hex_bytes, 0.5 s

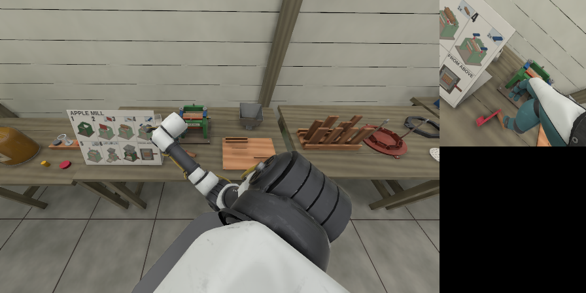R -206 572 494, -6 100 -1, -19 0 98, 42, tips 15 18 124, 24 75 125, 6 75 125, -10 40 66, -21 39 59. Base. Head -50 51. Camera 1495, 1 79 62, 100 -1 0

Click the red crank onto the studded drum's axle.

697849B1E7958A0C6B904800800800800800800800800800800800800800800800800800800800800
